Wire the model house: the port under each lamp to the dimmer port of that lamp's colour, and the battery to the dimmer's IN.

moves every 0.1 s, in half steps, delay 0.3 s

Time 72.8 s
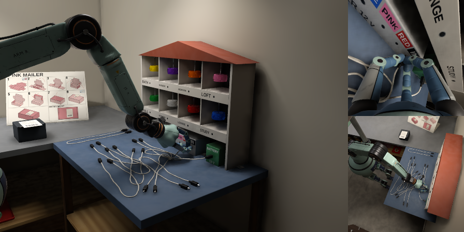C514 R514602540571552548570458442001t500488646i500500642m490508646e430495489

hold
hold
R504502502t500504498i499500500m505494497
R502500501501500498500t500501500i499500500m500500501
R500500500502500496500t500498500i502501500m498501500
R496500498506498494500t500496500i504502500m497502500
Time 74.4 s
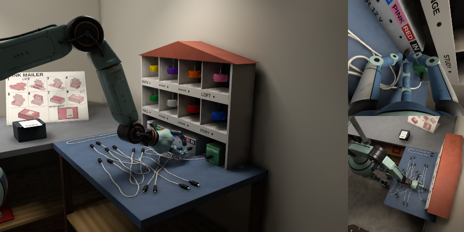C514 R508602536572541556569455443017t500483646i512507645m485510646e432496486

Rm500499500
hold
Rt500506500i496498500m505497500
R503502499m504498500
R504502497t500506500i496498500m504498500
R504502497t500506500i496497500m505497500
R504502497t500506500i496497500
R504502497t500506500i496497500m505497500
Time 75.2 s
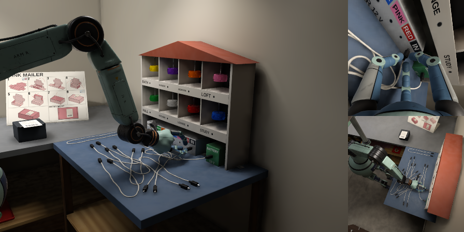C514 R509603535572541556569455443011t500487647i512507647m488507647e432497486

R504500500t500506500i495498500m505497500
R509500505t500506499i495497500m505497499
R511500508t500506499i494497499m506496499
R512500511t500503499i493496499m502498499
R517498514t500504498i495497498m504497498
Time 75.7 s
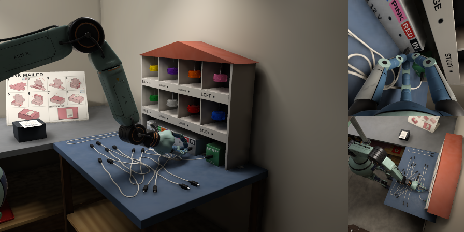C514 R510603535572541556569455443000t500494648i508505648m493504648e432497486

R522496519t500509495i490493493m510493493
R524496522
R526496523t500508496i490493493
R527500526
R525500525502498496500
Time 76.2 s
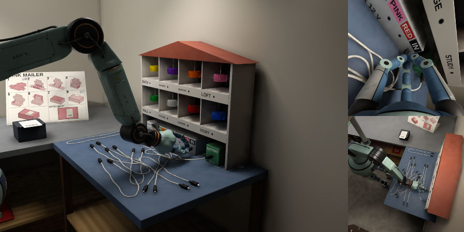C514 R511603536572542556570455444000t500496647i506505648m493506649e432498486

hold
hold
hold
hold
R516502517t500508496i493495495m513494494
R510500510t500499497i501499497m506498496
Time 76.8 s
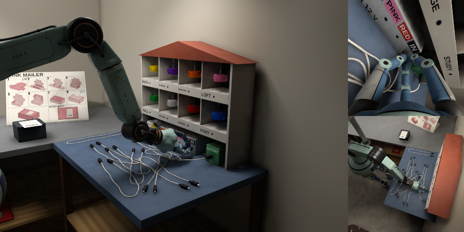C514 R512602536572542555569455444001t500494648i505505647m488505649e432497486

R506500506502498496500t500490499i509504499m498503498
R500500500t500487499i511505500m495505498
R492502498t500487500m495506499
R485504494t500494500
R483502493m498501500
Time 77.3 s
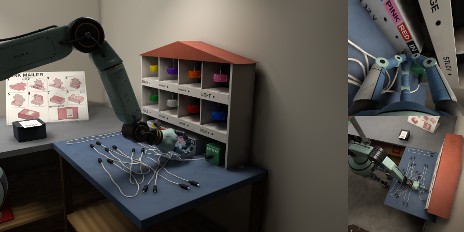C514 R512602536572541555569454444012t500486647i512507646m487507646e432497486

R485500494
R491500495t500501500
hold
hold
hold
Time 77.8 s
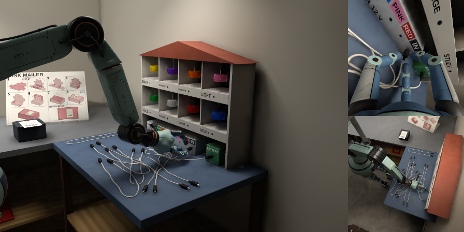C514 R508602535572541556569454444023t500480647i517510647m483510646e432496486

hold
R505498503494496506500
R509498505489492512500
R511498506487490516500
R511498508486490517500
R511498508486490517500
R511500508487492516500
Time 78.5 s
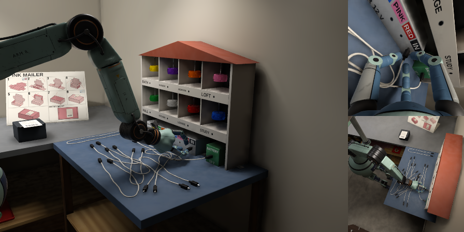C514 R510603536566549556575456450023t500481646i517510647m483510646e432494485

R511502508490494510500
R511502508493496505500
R509502505496498503500
hold
R500500500
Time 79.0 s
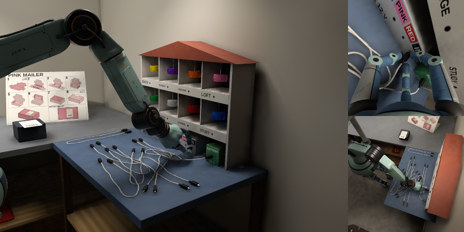C514 R512603538556562555583461460023t500481646i517510647m483510646e431492484

hold
Rt500505500i495497499m503498500
hold
Rt500505500i495497500m504498500
Rt500505500i496498500m504498500
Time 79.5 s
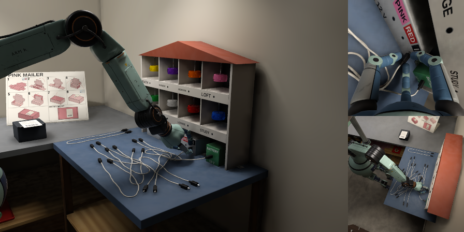C514 R513603538556563554583461460019t500483647i515508647m484509646e431493484

Rt500505500i496498500m504498500
Rt500499500i496497500m499500500
Rt500499499i496498500
Ri496498500
Ri495497500
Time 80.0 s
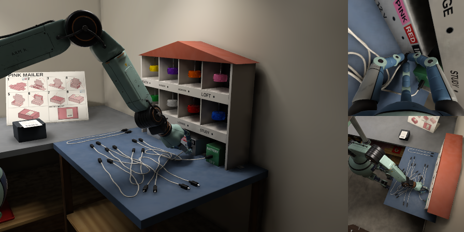C514 R513603538556563554583461460011t500487647i509505647m486509647e431493484

Rt500504499i496498498m505497498
Rt500506497i494497495m508495496
Rt500505498i496498496m506496497
Rt500505498i495497496m506496497
Rt500505498m507495497
